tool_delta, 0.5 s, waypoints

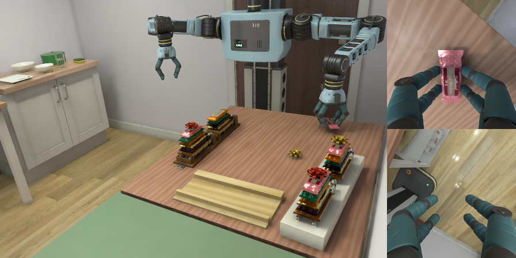R -143 374 1452, 0 100 0, -99 0 -11, 44, tips 19 -30 131, 19 31 132, -19 29 131, -19 -29 131. L 473 515 1115, 0 100 0, 100 0 3, 30, tips 18 22 130, 19 -24 131, -19 -23 131, -19 23 131. Base. Camera 544, -3 41 91, 100 8 0

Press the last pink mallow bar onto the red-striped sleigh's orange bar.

R500501500500500500499t500500500i500500500m500500500r500500500 L517305441499501531485t500492498i500514496m500514496r500487496 B500500500
